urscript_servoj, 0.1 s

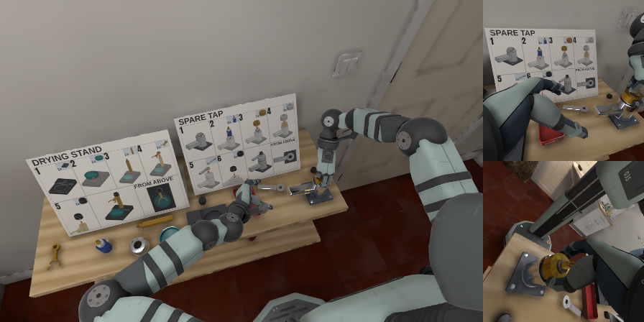R joints 111 6 4 64 -42 -78 -120, 492 -160 109, 1 2 -100, -92 40 0, 44, tips 12 11 104, 20 67 105, 6 67 106, -8 36 47. L joints 83 61 81 131 21 33 -21, 464 68 164, 9 -76 -65, -99 -12 1, 80, tips 13 7 104, 20 -85 105, 5 -86 105, -8 -34 55. Torso joints 778. Base. Camera 109 218 909, 55 -13 -83, -28 -96 -3
servoj([1.9360, 0.1038, 0.0745, 1.1130, -0.7245, -1.3671, -2.1019]) # right
rq_move(116) # right
set_thumb([0.012, 0.011, 0.104]) # right
set_index([0.020, 0.067, 0.105]) # right
set_middle([0.006, 0.067, 0.106]) # right
set_ring([-0.008, 0.036, 0.047]) # right
servoj([1.4556, 1.0575, 1.4144, 2.2887, 0.3622, 0.5760, -0.3619]) # left
rq_move(1) # left
set_thumb([0.013, 0.007, 0.104]) # left
set_index([0.020, -0.085, 0.105]) # left
set_middle([0.005, -0.086, 0.105]) # left
set_ring([-0.008, -0.034, 0.055]) # left
set_torso([0.778])
set_base([0.000, 0.000, 0.0000])

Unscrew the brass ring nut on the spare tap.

servoj([1.8928, -0.0432, -0.0404, 0.9941, -0.8719, -1.5078, -2.3102]) # right
rq_move(163) # right
set_thumb([0.011, 0.031, 0.100]) # right
set_index([0.019, 0.054, 0.103]) # right
set_middle([0.005, 0.054, 0.102]) # right
servoj([1.4550, 1.0573, 1.4144, 2.2874, 0.3615, 0.5746, -0.3625]) # left
set_index([0.020, -0.086, 0.105]) # left
set_middle([0.006, -0.086, 0.105]) # left
set_base([0.000, 0.000, 0.0003])
